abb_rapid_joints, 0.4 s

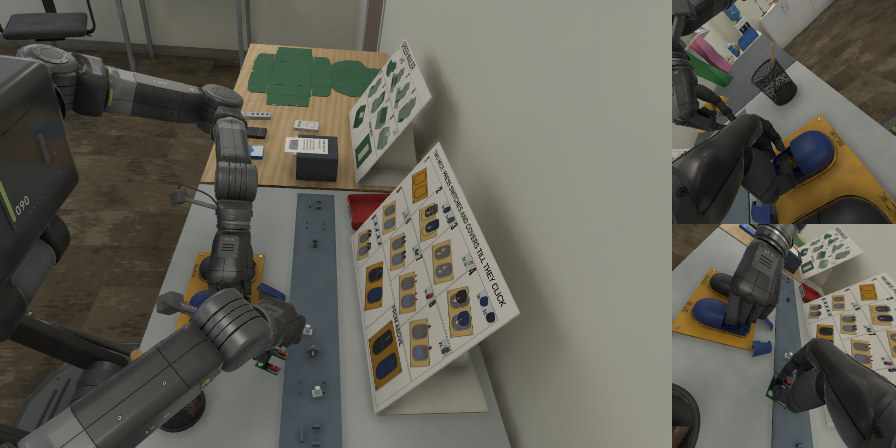R joints 73 56 -72 105 93 -59 -25, 468 -175 878, 0 0 -100, 37 93 0, 2, tips 16 35 124, 16 57 125, 7 45 63, -10 43 56, -22 41 51. L joints 71 29 -81 108 80 -54 -17, 376 -44 836, 0 -6 -100, 1 100 -6, 5, tips 18 -32 106, 18 -62 107, 6 -43 75, -10 -40 66, -22 -39 60. Torso joints 250. Base. Camera 525 -576 1493, 6 76 -65, 100 -2 7
T_ROB_R: MoveAbsJ [73.3,55.9,-72.0,105.0,93.3,-59.0,-24.9], vmax, fine, tool0;
T_ROB_R: g_MoveTo 1.6;
T_ROB_R: Set_thumb [15.7,34.6,123.9];
T_ROB_R: Set_index [15.8,57.5,125.5];
T_ROB_R: Set_middle [6.8,45.0,62.7];
T_ROB_R: Set_ring [-10.1,43.2,55.9];
T_ROB_R: Set_little [-21.8,41.4,51.2];
T_ROB_L: MoveAbsJ [71.2,28.9,-81.3,108.5,80.3,-54.3,-16.6], vmax, fine, tool0;
T_ROB_L: g_MoveTo 5.4;
T_ROB_L: Set_thumb [17.8,-32.1,106.1];
T_ROB_L: Set_index [18.1,-61.8,107.3];
T_ROB_L: Set_middle [6.2,-43.3,74.5];
T_ROB_L: Set_ring [-9.8,-40.2,66.2];
T_ROB_L: Set_little [-21.7,-39.3,59.9];
Set_torso [250.1];
Set_base [0.0,0.0,0.0];

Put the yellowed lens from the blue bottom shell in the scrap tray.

T_ROB_R: g_MoveTo 0.0;
T_ROB_R: Set_thumb [16.1,41.8,121.8];
T_ROB_R: Set_index [16.9,48.7,122.6];
T_ROB_R: Set_middle [6.7,45.0,63.0];
T_ROB_R: Set_ring [-10.3,43.5,55.6];
T_ROB_R: Set_little [-21.4,41.4,51.2];
T_ROB_L: MoveAbsJ [69.0,28.9,-82.1,107.2,78.7,-52.5,-17.2], vmax, fine, tool0;
T_ROB_L: g_MoveTo 5.6;
T_ROB_L: Set_thumb [17.6,-32.0,106.6];
T_ROB_L: Set_index [18.0,-62.0,107.4];
T_ROB_L: Set_middle [6.2,-43.3,74.6];
T_ROB_L: Set_ring [-9.8,-40.2,66.5];
T_ROB_L: Set_little [-21.0,-39.3,59.8];
Set_base [-0.1,0.1,0.0];
